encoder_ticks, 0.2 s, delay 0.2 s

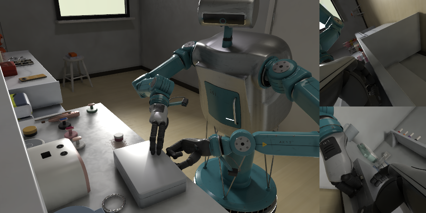R joints 88 5 -67 93 33 -59 35, 623 148 44, 27 29 -92, 63 67 39, 64, tips 15 8 124, 21 86 125, 4 87 125. L joints 74 70 -69 121 49 -10 -54, 626 199 16, 93 -11 -34, 12 99 1, 2, tips 18 -33 106, 18 -58 108, 6 -44 72. Torso joints 70. Camera 974 669 463, -51 -75 -41, -83 56 0
3047,2109,1291,3110,2426,1381,2443,64,15,8,124,21,86,125,4,87,125,2890,2847,1262,3423,2602,1936,1428,2,18,-33,106,18,-58,108,6,-44,72,70

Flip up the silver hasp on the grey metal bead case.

3048,2107,1288,3102,2434,1379,2438,62,15,8,124,21,86,125,4,84,126,2860,2870,1294,3457,2578,1928,1454,0,18,-36,105,19,-53,106,6,-44,67,69
